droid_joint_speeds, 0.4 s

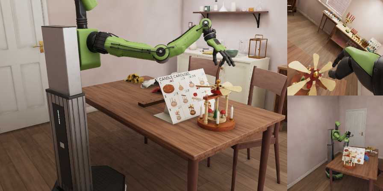R joints 62 58 56 -107 48, 434 -702 376, 1 8 -100, -13 -99 -8, 61, tips 23 32 124, 21 62 125, 4 153 102, -18 144 98. Torso joints 698. Base. Camera -941 -1449 672, 69 66 -30, 69 -73 -2

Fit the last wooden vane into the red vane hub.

done
